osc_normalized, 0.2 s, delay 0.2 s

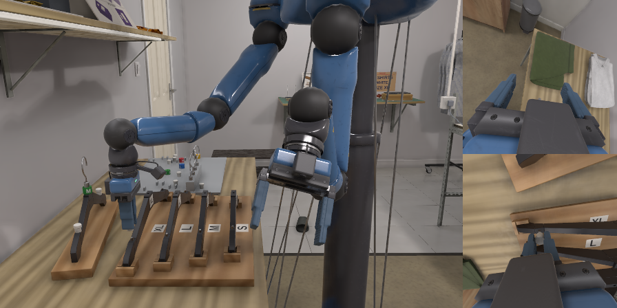R 582 132 126, 0 0 -100, -26 -97 0, 19. L 335 539 258, 40 50 -77, 91 -31 27, 94. Base. Camera 562 1052 528, -25 -93 -25, -96 26 -2

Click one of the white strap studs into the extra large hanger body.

[-0.015, 0.012, -0.051, 0.000, 0.000, 0.000, 1.00, 0.000, 0.000, 0.000, 0.000, 0.000, 0.000, -1.00, 0.000, 0.000, 0.000]
